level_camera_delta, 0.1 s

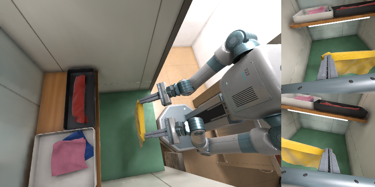R 98 769 287, -82 54 -16, -19 0 98, 3. L 126 769 90, -83 55 -12, -14 0 99, 2. Base. Camera 1850, 11 91 40, 99 -12 0

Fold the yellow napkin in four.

R501488501500501501503 L500488501500500501498 B500500500
